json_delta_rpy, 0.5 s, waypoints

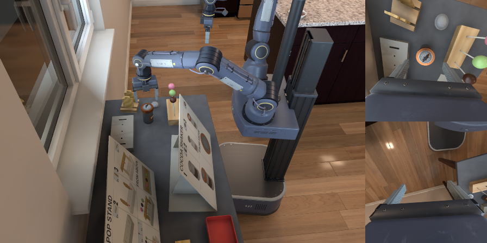R 340 -289 267, 0 0 -100, 0 100 0, 110. L 618 165 151, 0 0 -100, -95 -31 0, 88. Base. Camera 344 1258 1058, 6 -72 -69, -100 -9 0

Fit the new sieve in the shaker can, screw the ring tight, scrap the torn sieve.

{"right": {"position": {"x": 0.1, "y": 0.0, "z": -0.1}}, "left": {"position": {"x": 1.6, "y": -1.3, "z": -31.4}, "rotation": {"roll": 0.0, "pitch": 0.1, "yaw": 0.2}, "grip": 0.65}}
